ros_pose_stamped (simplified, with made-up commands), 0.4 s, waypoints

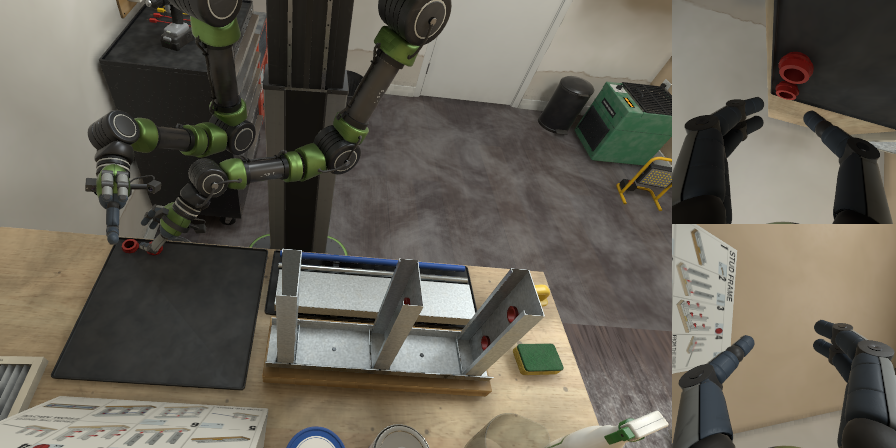R 518 -331 1243, 89 36 28, -37 20 91, 66, tips 0 -42 146, 12 41 147, -12 41 147. L 349 -385 975, -11 -73 -67, 98 0 -17, 44, tips 0 31 146, 12 -30 146, -12 -30 146. Base. Camera 984 -19 1801, -64 10 -76, 4 99 10
right_pose: {position: {x: 0.5184, y: -0.3310, z: 1.2426}, orientation: {x: 0.246, y: 0.547, z: 0.581, w: 0.550}}
right_gripper: {position: 0.0662}
right_thumb: {thumb_x: 0.0000, thumb_y: -0.0424, thumb_z: 0.1458}
right_index: {index_x: 0.0115, index_y: 0.0411, index_z: 0.1469}
right_middle: {middle_x: -0.0115, middle_y: 0.0406, middle_z: 0.1468}
left_pose: {position: {x: 0.3488, y: -0.3850, z: 0.9745}, orientation: {x: 0.620, y: 0.671, z: -0.338, w: 0.226}}
left_gripper: {position: 0.0438}
left_thumb: {thumb_x: 0.0000, thumb_y: 0.0308, thumb_z: 0.1455}
left_index: {index_x: 0.0115, index_y: -0.0300, index_z: 0.1464}
left_middle: {middle_x: -0.0115, middle_y: -0.0303, middle_z: 0.1463}
base: {forward: 0.0000, left: 0.0000, turn_left: 0.000}

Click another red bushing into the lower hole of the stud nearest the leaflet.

right_pose: {position: {x: 0.5186, y: -0.3281, z: 1.2428}, orientation: {x: 0.246, y: 0.547, z: 0.581, w: 0.551}}
right_gripper: {position: 0.0663}
right_thumb: {thumb_x: 0.0000, thumb_y: -0.0422, thumb_z: 0.1458}
right_index: {index_x: 0.0115, index_y: 0.0407, index_z: 0.1468}
right_middle: {middle_x: -0.0115, middle_y: 0.0409, middle_z: 0.1468}
left_pose: {position: {x: 0.3500, y: -0.3822, z: 0.9293}, orientation: {x: 0.620, y: 0.671, z: -0.338, w: 0.226}}
left_index: {index_x: 0.0115, index_y: -0.0301, index_z: 0.1464}
left_middle: {middle_x: -0.0115, middle_y: -0.0304, middle_z: 0.1462}
